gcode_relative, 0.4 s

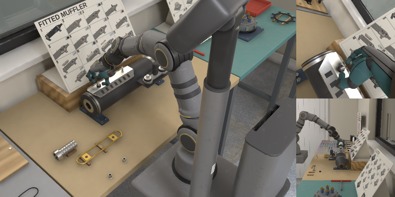R 548 -21 956, 0 0 -100, 94 34 0, 17, tips 14 19 90, 14 59 91, 5 36 61. Base. Camera -328 648 1828, 51 -55 -66, -74 -68 0

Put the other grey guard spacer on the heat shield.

G91 G1 X-33.6 Y-70.7 Z17.1 A0.1 B0.1 C-13.2 S17.5
M100 (thumb) 0.0 -1.6 1.2
M100 (index) -1.1 2.4 1.1
M100 (middle) -0.3 0.1 3.5
